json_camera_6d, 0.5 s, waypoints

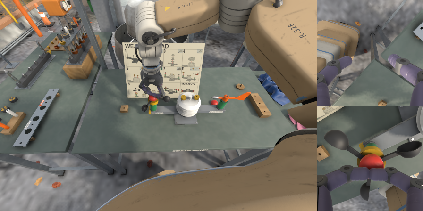R -27 -40 573, -1 59 81, 88 38 -27, 0, tips 0 -8 123, 0 5 122. L -491 154 315, 0 59 81, -67 -60 44, 56, tips 0 37 146, 0 -36 146. Base. Camera 599, 0 -59 -81
{"right": {"position": [-0.027, -0.040, 0.573], "rotation": [0.471, -0.709, 0.524, 0.882, 0.384, -0.273], "gripper": 0.000, "thumb": [0.000, -0.008, 0.123], "index": [0.000, 0.005, 0.122]}, "left": {"position": [-0.491, 0.154, 0.315], "rotation": [-0.744, 0.539, -0.395, -0.668, -0.601, 0.438], "gripper": 0.056, "thumb": [0.000, 0.037, 0.146], "index": [0.000, -0.036, 0.146]}, "base": [0.000, 0.000, 0.000]}

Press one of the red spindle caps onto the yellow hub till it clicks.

{"right": {"position": [-0.023, -0.042, 0.568], "rotation": [0.472, -0.708, 0.525, 0.882, 0.380, -0.279], "gripper": 0.050, "thumb": [0.000, -0.033, 0.131], "index": [0.000, 0.032, 0.131]}, "left": {"position": [-0.491, 0.154, 0.314], "rotation": [-0.744, 0.539, -0.395, -0.668, -0.602, 0.437], "gripper": 0.058, "thumb": [0.000, 0.037, 0.146], "index": [0.000, -0.036, 0.146]}, "base": [0.000, 0.001, 0.001]}
